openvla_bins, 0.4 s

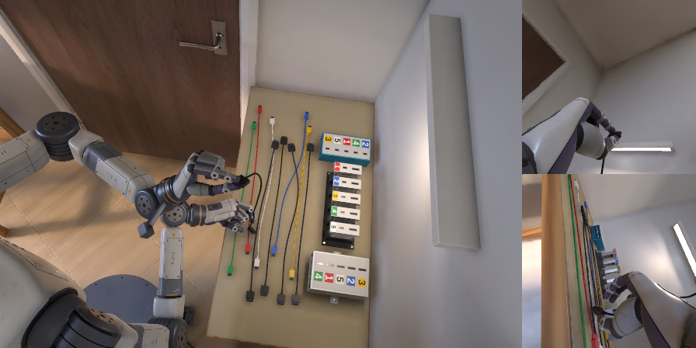R -48 150 1196, 64 59 49, 72 -69 -10, 30, tips 15 24 125, 24 69 125, 6 69 125, -10 40 66, -22 39 60. L -54 12 771, 97 11 -20, 5 75 66, 0, tips 16 -35 124, 17 -53 126, 7 -45 63, -10 -43 56, -22 -42 51. Base. Camera 2000, 4 -40 -91

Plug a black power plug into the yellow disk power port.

130 130 129 130 129 128 76 128 131 128 128 126 128 128 126 128 128 128 128 128 128 128 128 128 128 128 128 128 0 128 128 128 128 128 128 128 128 128 128 128 128 128 128 128 128 128 128
